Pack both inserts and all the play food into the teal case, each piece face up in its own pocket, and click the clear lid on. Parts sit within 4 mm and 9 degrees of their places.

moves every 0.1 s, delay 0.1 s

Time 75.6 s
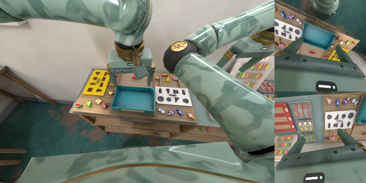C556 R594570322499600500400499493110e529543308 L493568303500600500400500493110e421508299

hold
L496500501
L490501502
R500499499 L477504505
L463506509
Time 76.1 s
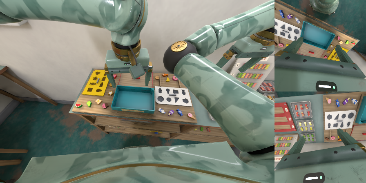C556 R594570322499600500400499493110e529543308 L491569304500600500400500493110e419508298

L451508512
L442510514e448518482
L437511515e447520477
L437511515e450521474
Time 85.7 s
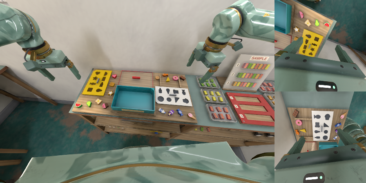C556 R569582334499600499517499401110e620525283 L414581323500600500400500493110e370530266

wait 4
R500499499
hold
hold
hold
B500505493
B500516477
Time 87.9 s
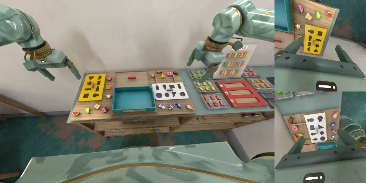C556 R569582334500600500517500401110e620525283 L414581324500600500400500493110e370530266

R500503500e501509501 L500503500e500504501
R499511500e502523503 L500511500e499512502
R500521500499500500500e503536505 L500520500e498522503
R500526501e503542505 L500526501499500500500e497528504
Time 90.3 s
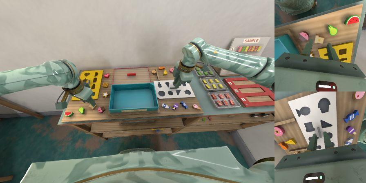C556 R554607334500600500506500400022e612550290 L436609305499600500408500540046e373545270

L500500499
L500499500500500500500
hold
hold
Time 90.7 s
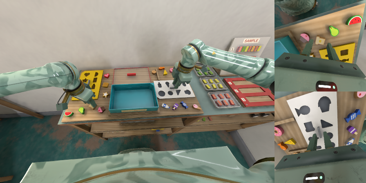C556 R553608334500600501506501400022e611551290 L437609304500600500409500541046e373546269

hold
hold
L500500499
L499500499
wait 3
R500504501
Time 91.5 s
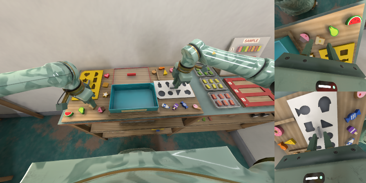C556 R553608334500600501507501400022e611551290 L436609304500600500409500541046e373546269

R500509501
R500512501
R500512500
R500510499
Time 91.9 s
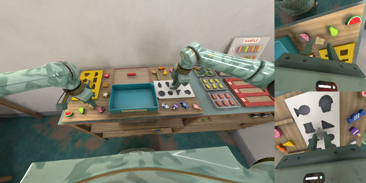C556 R553612335500600501507501400022e611552290 L436609304500600500409500541046e373546269

R500507499
hold
hold
R500500500500501500478
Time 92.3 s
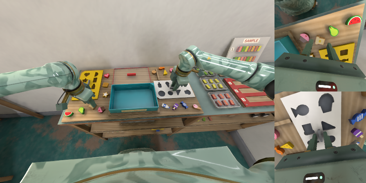C556 R553614335500600501507501400022e611554290 L436609304500600500409500541046e373546269

hold
hold
hold
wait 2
R500491499 L501505500
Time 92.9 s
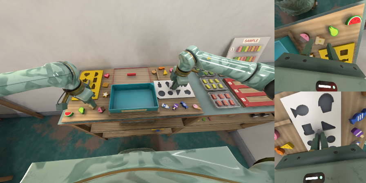C556 R553614335500600501506501400007e610554290 L436609304500600500409500541046e373546269

R499480499500499500500 L502511501
R497463499500495500500 L501513501
R493452498500489500500 L500513500
R486452495500479500500 L500510499
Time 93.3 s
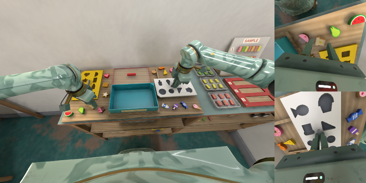C556 R553606335500600501509501400007e611550291 L437613304500600499409500541046e374548270

R479462493500470500500 L500507499
R475477492500463500500
R473490491499460500500 L500501500500500500483
R472497491499459500500
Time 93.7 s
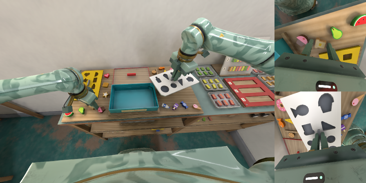C556 R545591332500600501547501412007e608541295 L437616304500600500409500541046e374549270

R472500491500459500500
R472500491500459500500
R473499491500460500500
R473499491500460500500 L500500499500500500495
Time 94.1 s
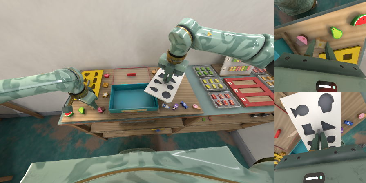C556 R533590328500600501589500454007e600538301 L437616305500600499409500541033e374549270

R473499491500459501500
R473499491500459500500
R473499491500459500500
R472499491500459500500
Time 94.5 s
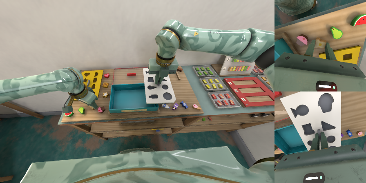C556 R522590325500600501599500511007e592535305 L437616305500600500409500541033e374549270

R472499491499460500500
R473499492499460500500
R473499492500459501500
R473499491500459501500
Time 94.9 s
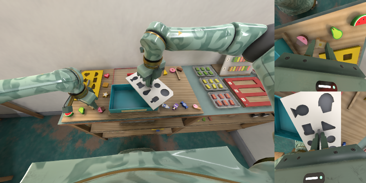C556 R510590321501600500576499565007e581532309 L437616304500600499409500541033e374549270

R472499491500460500500
R473501491500460500500
R475503492500463500500
R480510493500470500500
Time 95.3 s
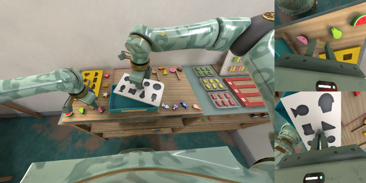C556 R499590318500600501527499596007e571528312 L437616304500600499409500541033e374549270

R486518495500479500500
R493519497500488501500
R498515499
R500508499
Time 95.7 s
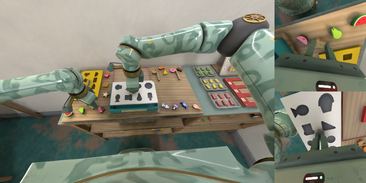C556 R492596315500600501494499600007e564530313 L437616304500600499409500541033e374549270

R500502499500500500500
hold
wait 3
R500501500
R500503500500501501500
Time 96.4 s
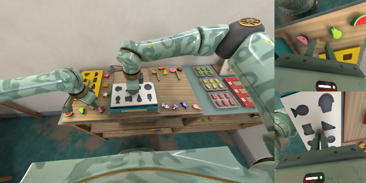C556 R492599315500600501493499600007e564532313 L437616304500600499409500541033e374549270

R500507499
R500510499
R500513499
R500512499
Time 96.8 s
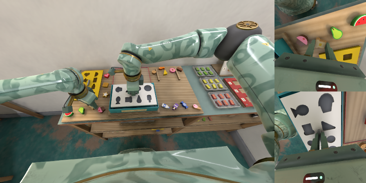C556 R492601315499600501494499600007e564534313 L437616304500600499409500541033e374549270

R500509499
R500505500
R500502500
hold
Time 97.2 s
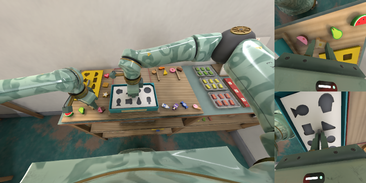C556 R492606315499600501494499600007e564536313 L437616304500600499409500541033e374549270

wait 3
R500501499
R500503499499499500500
R499504499
R499504499
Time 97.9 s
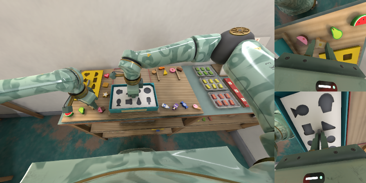C556 R492606315499600500494500600007e563537313 L437616304500600499409500541033e374549270

R500504499
R500505500
R500506500
R500500500500500500500
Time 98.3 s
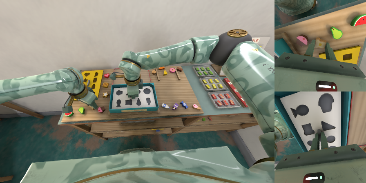C556 R492608315499600499493501600007e563538313 L437616305500600500409500541033e374549270

R500498499501500500500
R500498500
hold
hold
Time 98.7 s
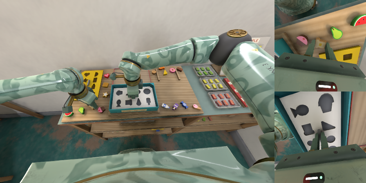C556 R492608315499600500493500600007e563538313 L437616304500600500409500541033e374549270

hold
hold
R500498499501500500500
R500496499
R500495500
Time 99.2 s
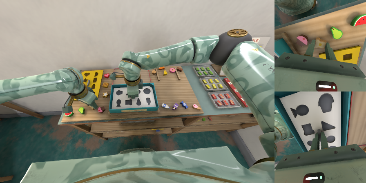C556 R492608315499600500493500600007e563538313 L437616304500600499409500541033e374549270

R500495500
R500495500
R500496499
R501497499
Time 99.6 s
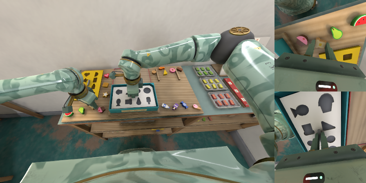C556 R492606315499600500493500600007e563536313 L437616304500600499409500541033e374549270

hold
R500499500
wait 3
R499501500
R499502500501500501500
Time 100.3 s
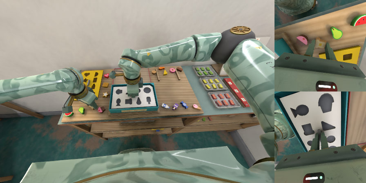C556 R492605315499600500493500600007e563536313 L437616304500600499409500541033e374549270

hold
R500500499501500500500
hold
hold
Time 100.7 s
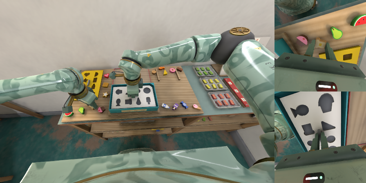C556 R492606315498600501493498600007e563537313 L437616304500600499409500541033e374549270

R500499500
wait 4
R501500499
hold
R500502499
R500504499
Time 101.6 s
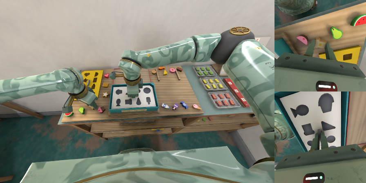C556 R492606315498600502493498600007e563536313 L437616304500600499409500541033e374549270

R500505499
R500505500
R500505500
R500499500
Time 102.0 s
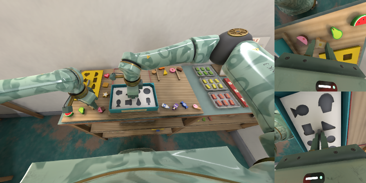C556 R492608315499600502493498600007e563537313 L437616305500600499409500541033e374549270

hold
hold
hold
hold
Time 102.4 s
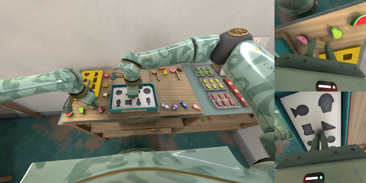C556 R492607315499600501493498600007e563537313 L437616304500600500409500541033e374549270

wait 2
R500498500
R500497500
R500496500
R500496499
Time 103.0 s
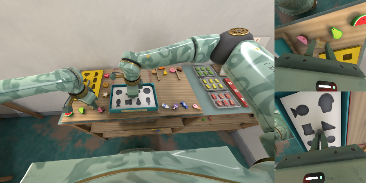C556 R492607315499600502493498600007e563537313 L437616304500600499409500541033e374549270

R500497499
hold
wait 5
R501499499501501500500
R501500499
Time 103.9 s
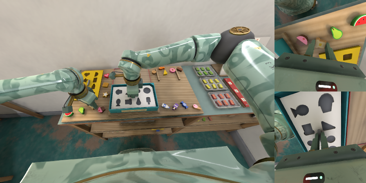C556 R492606315499600502493498600007e563536313 L437616304500600499409500541033e374549270

R500502500
R500504500
R500505500
R500505499
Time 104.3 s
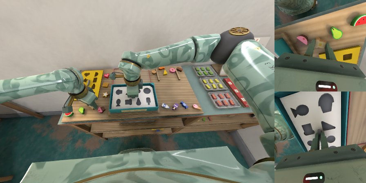C556 R492607315499600502494498600007e563537313 L437616304500600499409500541033e374549270

R500506499
R500499500500500500500
R500498500
hold
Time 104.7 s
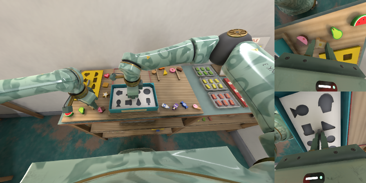C556 R492608315499600501494499600007e563538313 L437616304500600499409500541033e374549270

hold
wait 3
R500498500
hold
R500497499
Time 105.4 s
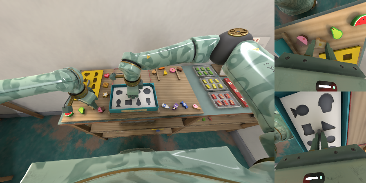C556 R492607315499600502494498600007e563537313 L437616304500600499409500541033e374549270

hold
R500498500
hold
hold
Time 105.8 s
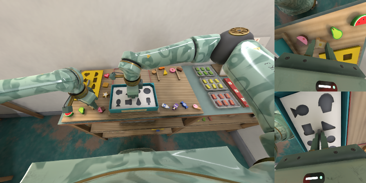C556 R492607315499600502494498600007e563537313 L437616304500600499409500541033e374549270

R500499499
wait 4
R500500499501499500500
hold
R500502499
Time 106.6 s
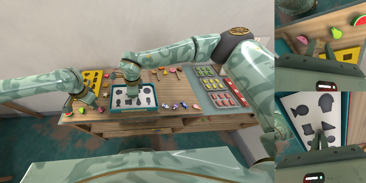C556 R492607315499600502493497600007e563537313 L437616304500600499409500541033e374549270

R500503500
R500504500
R501505500
R501506499
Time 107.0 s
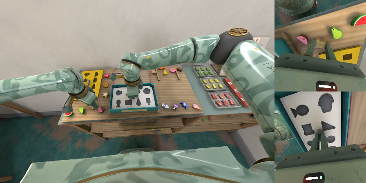C556 R491608315499600502493498600007e563537313 L437616305500600499409500541033e374549270

R500499500500500500500
hold
R500500500
hold
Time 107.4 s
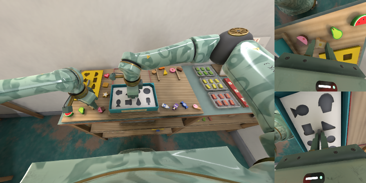C556 R491607315499600502493498600007e563537313 L437616304500600499409500541033e374549270

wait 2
R501499499
R501498499
R500497500
R500496500
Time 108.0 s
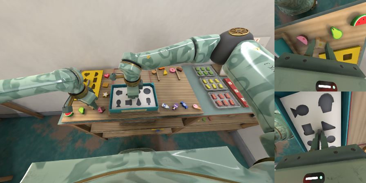C556 R492607315499600502493498600007e563537313 L437616304500600499409500541033e374549270

R500496500
hold
hold
R500499499
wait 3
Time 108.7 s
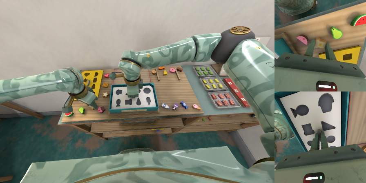C556 R492606315499600502493498600007e563536313 L437616304500600499409500541033e374549270

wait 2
R499501500
R499502500
R500503500
R501504499
R500505499
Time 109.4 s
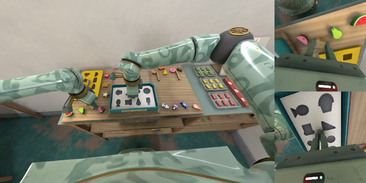C556 R491607315499600502493498600007e563537313 L437616304500600499409500541033e374549270

R500505500
R500499500
hold
hold
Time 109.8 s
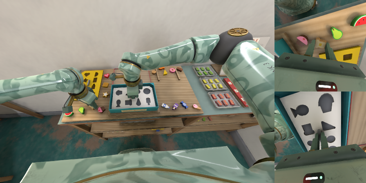C556 R491607315499600502493498600007e563537313 L437616304500600499409500541033e374550270

hold
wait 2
R500503500
R500506499
R500509499
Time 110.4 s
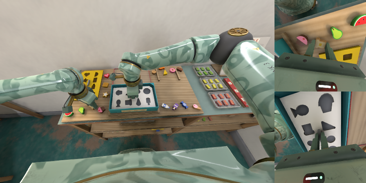C556 R491607315499600502493498600007e563537313 L437616304500600499409500541033e374549270

R500512499
R500514499
R500515499
hold
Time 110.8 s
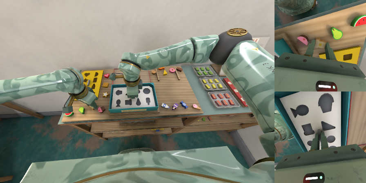C556 R491608315499600502493498600007e563537313 L437617305500600500409500541033e374550270

hold
hold
hold
hold
hold
R501516499
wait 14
R501512499
R501509499
R501505499
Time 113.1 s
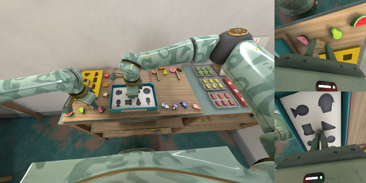C556 R491608315498600502493498600007e563537313 L437616305500600499409500541033e374550270

R501500499
R500497499
R500494500
R500494500
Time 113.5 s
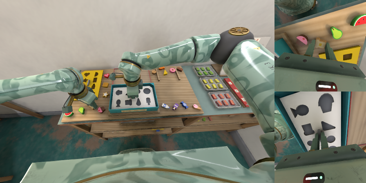C556 R491607315499600502493498600007e563537313 L437616304500600499409500541033e374549270

hold
hold
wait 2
R500501499500501500500
hold
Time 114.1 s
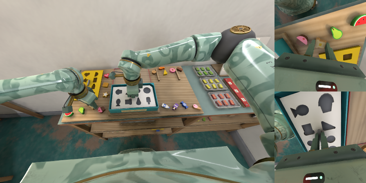C556 R492606315499600502493498600007e563536313 L437616304500600499409500541033e374549270

R500502499
R500503500
R500504500
R500505500
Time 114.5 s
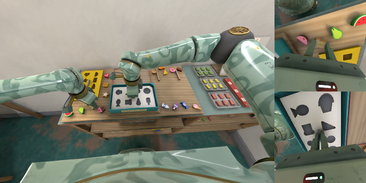C556 R491607315499600502494498600007e563536313 L437616304500600499409500541033e374549270

R501506499
R500499500
hold
hold
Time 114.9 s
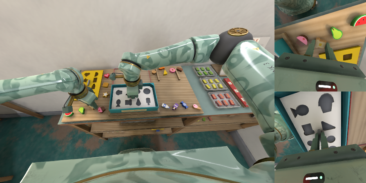C556 R491607315498600502494498600007e563537313 L437616304500600499409500541033e374549270

R501500499
hold
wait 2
R500499499
R500498499
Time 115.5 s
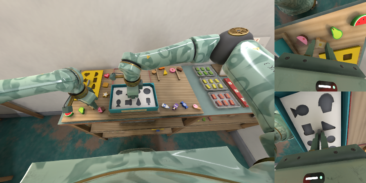C556 R492607315499600502494498600007e563537313 L437616304500600499409500541033e374549270

R501497500
R501498501
hold
hold
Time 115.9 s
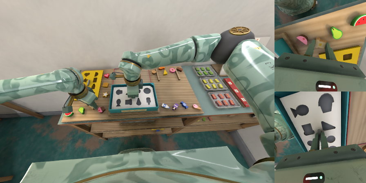C556 R492607315499600502494498600007e563536313 L437616304500600499409500541033e374549270

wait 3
R500500500500499500500
hold
R500501500
R500502499
R500503499
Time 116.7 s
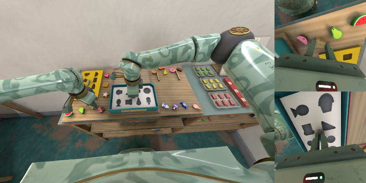C556 R492607315499600502493498600007e563536313 L437616304500600499409500541033e374549270

R500504499
R500505500
R500506500
R500505499
